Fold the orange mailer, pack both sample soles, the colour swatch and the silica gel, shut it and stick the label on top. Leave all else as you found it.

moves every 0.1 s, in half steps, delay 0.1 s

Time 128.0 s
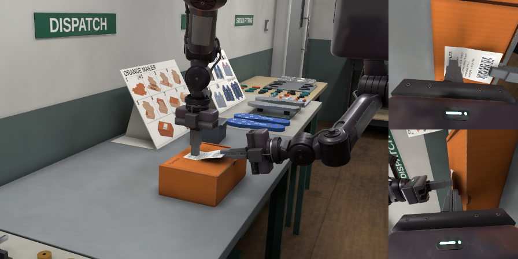C515 R522590534411522539520598491012e631546556 L504594542500600500591500460000e506482481

hold
R509498495
R524496489
R542492480497500495500e539492487
R549486478493500489500e559486478
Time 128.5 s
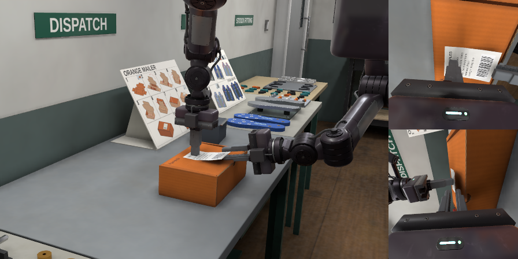C515 R525589532411523539521597491012e635545555 L504594542500600500591500460000e506482481

R555482496494500485518e566480495 L505502497
R557480528494500485500 L512486494
R555474560493502487540 L529482487
R549470586493500487540 L548492479
R542466601494500488540 L547508477
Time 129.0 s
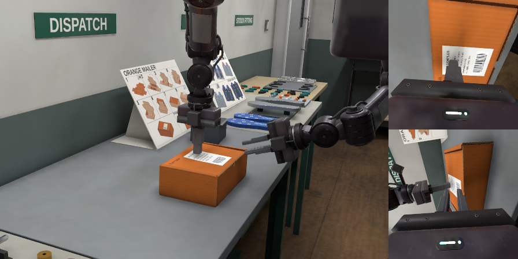C515 R540583540415538537534593484031e652538566 L508592540500600500591500459000e504481478

R530466609496500489540 L524518489
R517472584496500492540 L505518497
R505486538498500496540 L498510499
R501498506501502498540 L503500497
R500500497502502501540 L511484493
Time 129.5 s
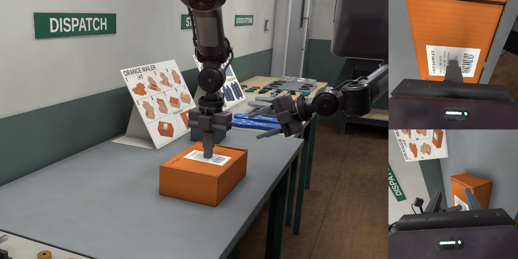C515 R545577560418545535542589482068e657530581 L513594538500600500591500460000e504483477

R500500497500500500535 L527480486
L546492478e497492495
L548508479
L524518489
L505520494
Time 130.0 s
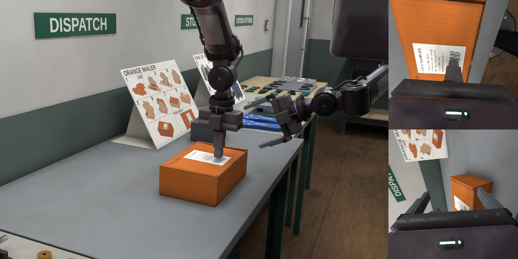C515 R545577560418545536542589482110e657530581 L521593534500600500591500459000e504483476

L498512496
L498510499
hold
hold
hold
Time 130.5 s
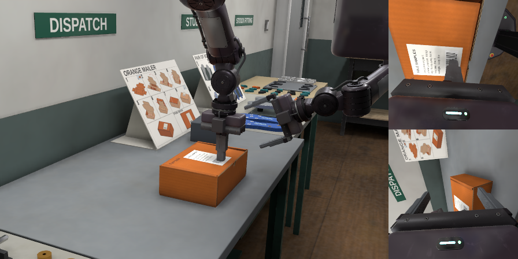C515 R545577560418545536542589482110e657530581 L522595534500600500591500459000e504483476

hold
hold
R498500499
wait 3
L500488497
L498462493500500500540
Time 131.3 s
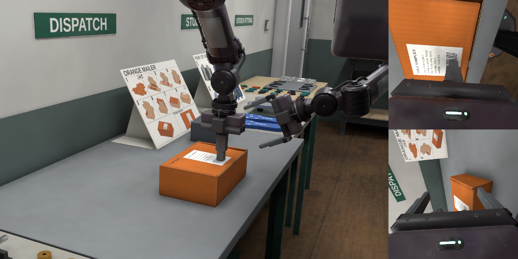C515 R545577560418546536542589482110e657530581 L521594534500600500591500459000e504482476

L494434469500500500540
L492420437500500500540
Re500500500 L484430405500500500540e476444406
L480446386500500500540e484452389
Re495502503 L479456380500500500540e494458377
